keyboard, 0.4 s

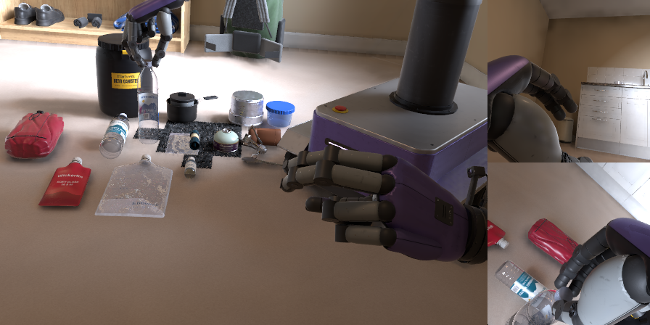R -289 453 1604, -3 100 -3, -98 -3 -18, 19, tips 26 59 217, 41 104 220, 11 104 219, -18 75 98, -39 73 89. L 135 390 681, -87 29 40, 47 73 49, 87, tips 27 -25 218, 41 -138 219, 11 -138 219, -17 -70 115, -37 -69 104. Camera 755, 3 45 89, 100 -7 0

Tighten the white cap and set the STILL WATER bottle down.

R> w1 z5 thumb -2 -30 9 index 2 18 5 middle 0 15 6 L> x1
